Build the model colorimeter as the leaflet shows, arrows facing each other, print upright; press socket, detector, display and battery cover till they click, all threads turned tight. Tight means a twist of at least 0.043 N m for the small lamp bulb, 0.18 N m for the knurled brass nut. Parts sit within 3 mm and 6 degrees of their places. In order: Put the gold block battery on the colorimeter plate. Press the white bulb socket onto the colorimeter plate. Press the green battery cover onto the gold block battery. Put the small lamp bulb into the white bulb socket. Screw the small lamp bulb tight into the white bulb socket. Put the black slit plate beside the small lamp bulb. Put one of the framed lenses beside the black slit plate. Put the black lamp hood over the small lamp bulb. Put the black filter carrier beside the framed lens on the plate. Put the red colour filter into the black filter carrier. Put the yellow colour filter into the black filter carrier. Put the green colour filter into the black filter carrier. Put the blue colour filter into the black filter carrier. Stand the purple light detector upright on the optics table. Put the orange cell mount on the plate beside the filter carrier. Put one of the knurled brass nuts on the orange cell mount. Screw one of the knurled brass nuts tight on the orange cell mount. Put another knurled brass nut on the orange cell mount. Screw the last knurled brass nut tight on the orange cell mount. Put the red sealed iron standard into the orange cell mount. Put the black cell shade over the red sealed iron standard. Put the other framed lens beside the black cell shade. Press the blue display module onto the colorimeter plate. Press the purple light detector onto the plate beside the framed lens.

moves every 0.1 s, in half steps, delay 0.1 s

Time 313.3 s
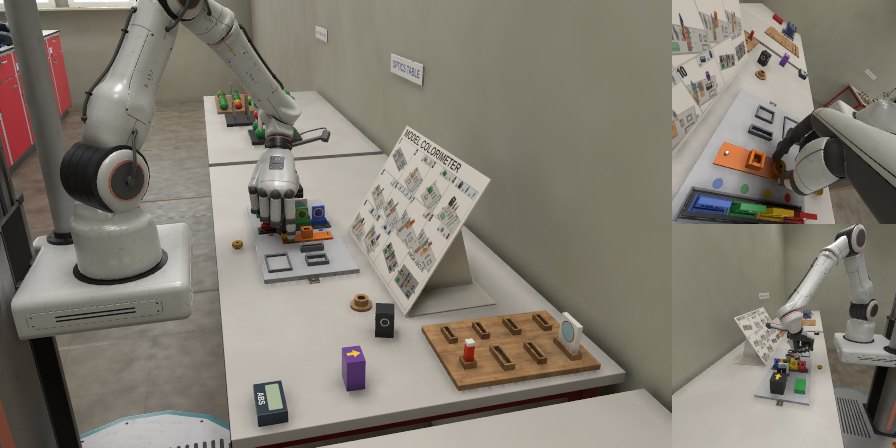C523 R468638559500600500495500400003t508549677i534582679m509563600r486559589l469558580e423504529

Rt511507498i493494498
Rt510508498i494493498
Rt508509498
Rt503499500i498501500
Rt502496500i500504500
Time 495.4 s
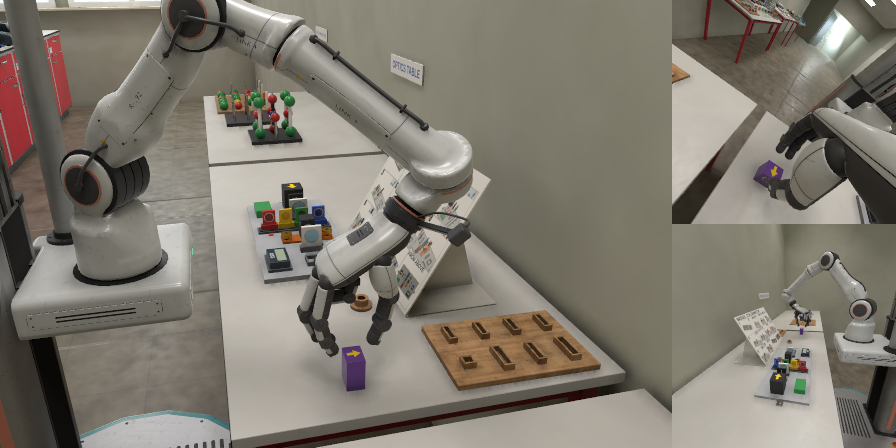C523 R504625431500600500402500481046t521533676i534600678m509600678r486557593l469555585e451511470

hold
R498498502
hold
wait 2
R500506502500502500500
R500514502500504500500
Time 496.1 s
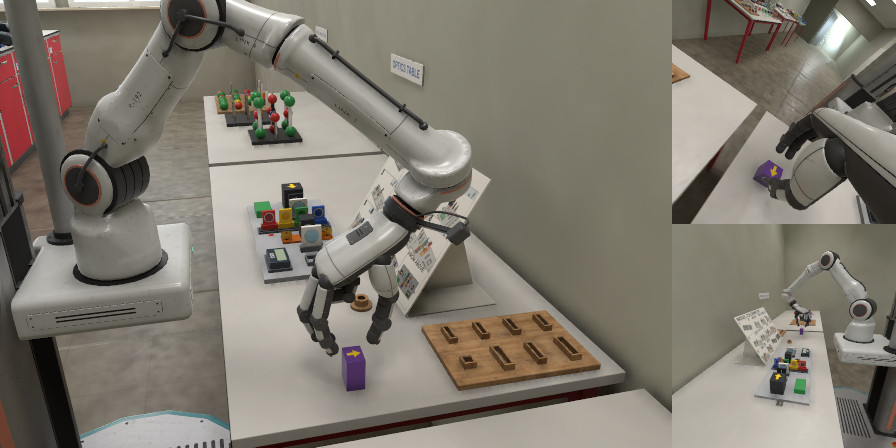C523 R505626431500600500402500481046t521533676i534600678m509600678r486557593l469555585e451511470

R500524502498504500500
R500526502
R500526502500502500500
R498520502t500502500i500496500m500497500
R498512500500500498500t501503500i499497500m500498500
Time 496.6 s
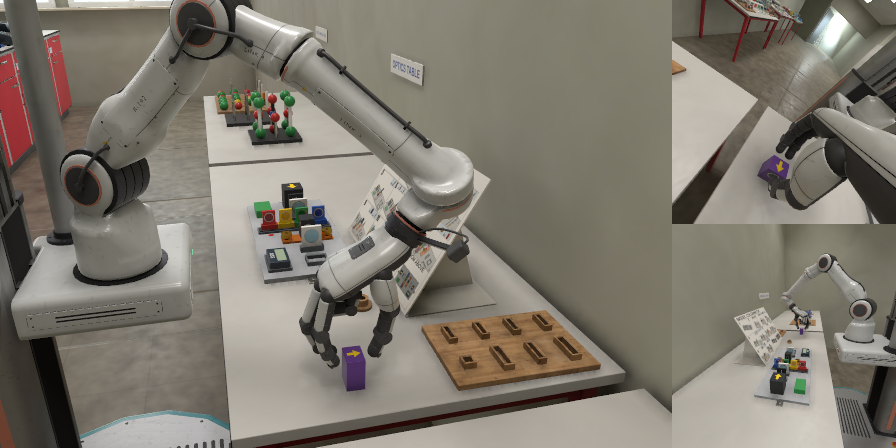C523 R505632432499600499401499484046t521533676i534600678m509600678r486557593l469555585e454514470

R498506500t501515497i499492498m500493498r500500498l501500498
R498502500t500503500i500498499m500497500r500500501l501500500
Rt501509499i500494499m500495499r500500499l500500499
Rt499495502i500502501m500501501r500500501l500500501
Rt500505499i500498500m500497499r500500498l500500499
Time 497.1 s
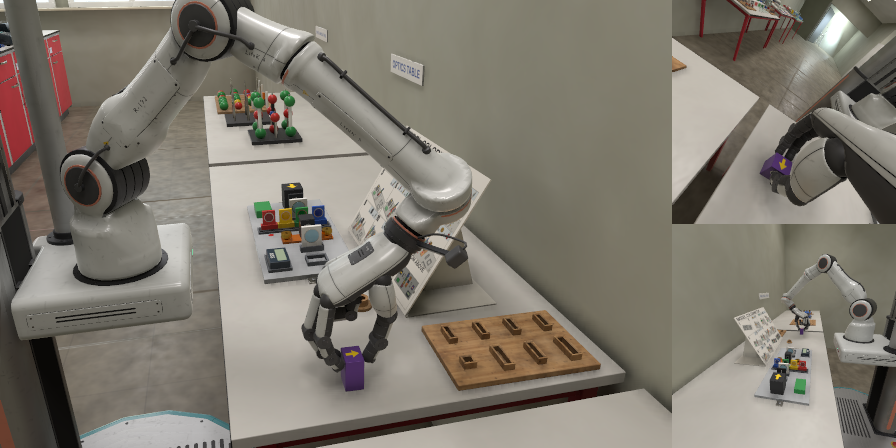C523 R505634432500600499401500484030t522542676i533593677m509594677r486557593l470555584e454514469

Rt501519495i499491498m500490497r500500496l501501497
Rt503533488i498483495m499483494l501501496
Rt503530489i498484495r500500496l501501496
Rt503531489i498483495m499484494r499500496l501501497
R498492500t503530489r499501496l500501497
